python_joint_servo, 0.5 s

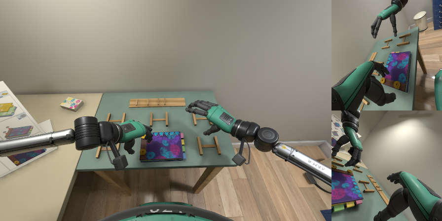R joints -5 61 -26 120 -59 9 104, 416 -124 117, 43 47 -77, 51 58 64, 96, tips 15 -15 122, 21 107 124, 4 108 125, -13 108 121, -28 106 101. L joints 53 66 -83 135 37 -47 34, 332 93 86, 2 -1 -100, -69 73 -2, 56, tips 16 -11 124, 24 -81 126, 6 -82 125, -10 -41 60, -22 -39 55. Torso joints 333. Base. Head 0 48. Camera 98 -1 565, 64 0 -77, 0 -100 0
right.servo_j([-0.085, 1.064, -0.448, 2.094, -1.025, 0.162, 1.814])
right.gripper.move(0.096)
right.move_thumb(0.015, -0.015, 0.122)
right.move_index(0.021, 0.107, 0.124)
right.move_middle(0.004, 0.108, 0.125)
right.move_ring(-0.013, 0.108, 0.121)
right.move_little(-0.028, 0.106, 0.101)
left.servo_j([0.933, 1.158, -1.456, 2.361, 0.652, -0.817, 0.589])
left.gripper.move(0.056)
left.move_thumb(0.016, -0.011, 0.124)
left.move_index(0.024, -0.081, 0.126)
left.move_middle(0.006, -0.082, 0.125)
left.move_ring(-0.010, -0.041, 0.060)
left.move_little(-0.022, -0.039, 0.055)
torso.move(0.333)
base.move(0.000, 0.000, 0.000)
head.move(-0.002, 0.834)

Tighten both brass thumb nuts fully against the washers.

right.servo_j([-0.100, 1.068, -0.420, 2.087, -1.010, 0.163, 1.810])
right.move_thumb(0.015, -0.014, 0.122)
right.move_ring(-0.013, 0.108, 0.120)
right.move_little(-0.028, 0.105, 0.102)
left.servo_j([0.814, 1.336, -1.332, 2.362, 0.313, -0.615, 0.944])
left.gripper.move(0.073)
left.move_thumb(0.015, -0.002, 0.125)
left.move_index(0.024, -0.090, 0.125)
left.move_middle(0.007, -0.091, 0.126)
left.move_ring(-0.010, -0.040, 0.066)
left.move_little(-0.021, -0.040, 0.059)
head.move(-0.005, 0.833)
